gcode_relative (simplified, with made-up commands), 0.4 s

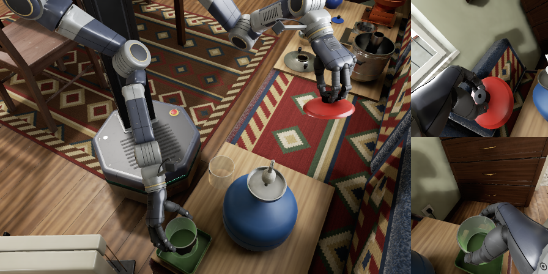R 650 -76 148, 56 42 -71, 60 -80 0, 84, tips 15 -3 124, 21 96 125, 4 97 125, -13 93 121, -27 93 108. L 614 370 450, 37 -3 -93, -92 6 -38, 24, tips 14 -26 124, 23 -65 125, 6 -66 125, -10 -43 56, -22 -42 51. Base. Camera 974 -150 976, -56 27 -78, 45 89 -1

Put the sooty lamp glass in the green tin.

T1 G91 G1 X-0.7 Y0.4 Z-16.1 A0.0 B0.0 C0.0 S69.6
T2 G91 G1 X0.0 Y0.0 Z0.0 A0.0 B0.0 C0.0 S9.3
